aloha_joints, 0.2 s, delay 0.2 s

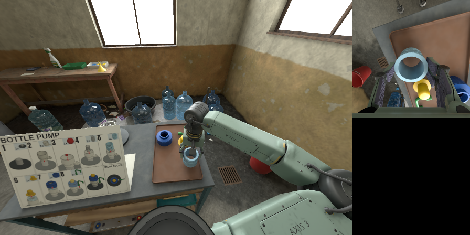R joints 86 94 -80 134 -80 95 -117, 550 -110 85, 0 0 -100, 25 97 0, 71. Torso joints 605. Base. Camera 240 -8 584, 76 -7 -65, -10 -100 0
[1.498, 1.643, -1.390, 2.331, -1.395, 1.652, -2.041, 0.59, 0.605, 0.000, 0.000, 0.000]

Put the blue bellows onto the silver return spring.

[1.322, 1.755, -1.263, 2.201, -1.239, 1.705, -1.959, 0.57, 0.605, 0.000, 0.000, 0.000]
